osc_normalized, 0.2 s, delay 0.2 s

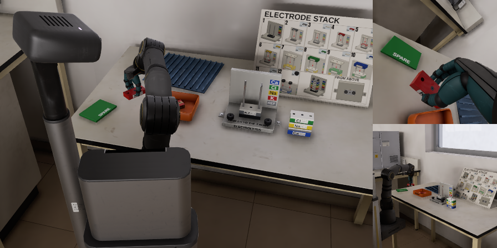R 444 60 95, 0 0 -100, 81 59 0, 29, tips 12 18 104, 18 59 106, 4 60 105. Base. Camera -731 -79 843, 79 -2 -61, -4 -100 -1

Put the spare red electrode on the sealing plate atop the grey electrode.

[-0.040, -0.281, 0.090, -0.003, 0.008, -0.169, 0.64, 0.000, 0.000, 0.000, 0.000, 0.000, 0.000, 0.000, 0.000, 0.000, 0.000, 0.000, 0.000]
